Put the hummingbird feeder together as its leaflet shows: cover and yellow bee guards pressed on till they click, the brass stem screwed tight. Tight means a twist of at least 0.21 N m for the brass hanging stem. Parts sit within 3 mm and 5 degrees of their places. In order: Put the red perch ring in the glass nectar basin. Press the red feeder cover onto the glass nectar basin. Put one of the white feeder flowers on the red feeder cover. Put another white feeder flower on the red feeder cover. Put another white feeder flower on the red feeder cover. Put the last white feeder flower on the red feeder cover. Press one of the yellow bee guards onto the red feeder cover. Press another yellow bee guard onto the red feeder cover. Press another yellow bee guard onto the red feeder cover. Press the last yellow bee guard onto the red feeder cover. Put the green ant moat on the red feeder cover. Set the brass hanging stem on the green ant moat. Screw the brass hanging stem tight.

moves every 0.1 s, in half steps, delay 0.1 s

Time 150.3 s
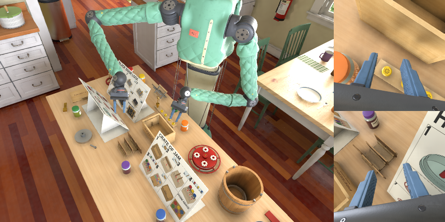C547 R435766494502574433400500498045e381677635 L524802514463576447418500557040e669779553

L504512509
hold
hold
hold
L502508499
L502520499
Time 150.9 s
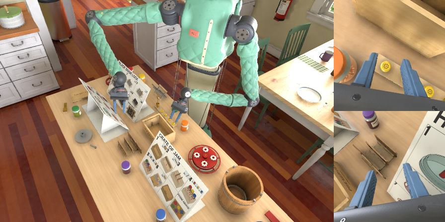C547 R435766495502574433400500498045e381677635 L525804515462576448419500559040e670779552

L502528499499500498500
L503528501
L503524501500500500500
L503518501
L503510501
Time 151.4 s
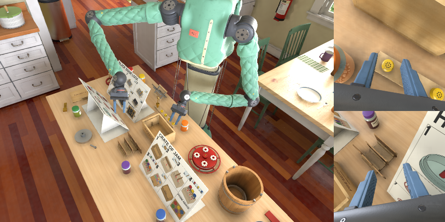C547 R435766494502574433400500498045e381677635 L525812515462577448419500559040e671779553

hold
hold
L501498502500500500460
hold
hold
hold
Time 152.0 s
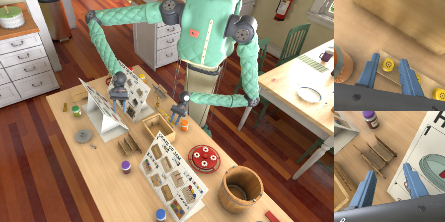C547 R435766494502574433400500498045e381677635 L524813515462577448419500559020e671779553

hold
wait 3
L503480501
L504460500e492502498
L506438491
L508424478498500501500
